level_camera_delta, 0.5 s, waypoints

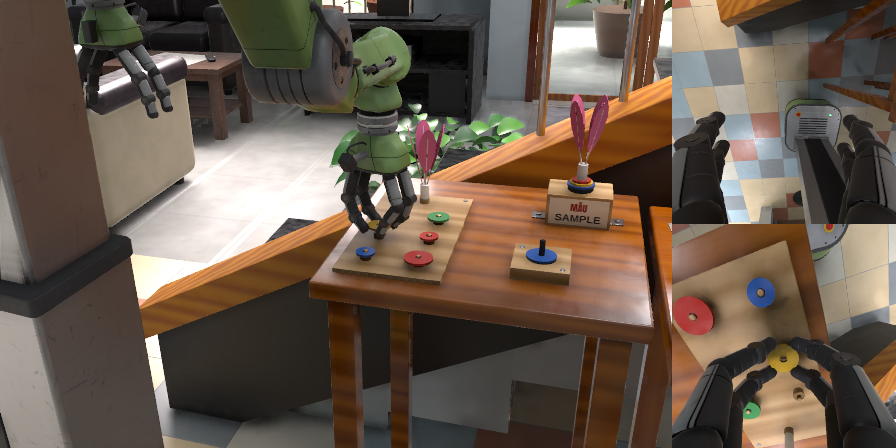R 49 464 1017, 0 100 0, -82 0 57, 14, tips 19 -15 147, 18 15 147, -18 15 147, -18 -17 147. L -353 283 1110, 0 100 0, 91 0 -40, 126, tips 18 74 147, 18 -74 147, -18 -74 147, -18 74 147. Base. Camera 498, -2 42 91, 100 4 0

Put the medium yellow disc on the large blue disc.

R568467467501500499486t500503499i500497499m500498499r500503499 L500500500500500500500 B500500500
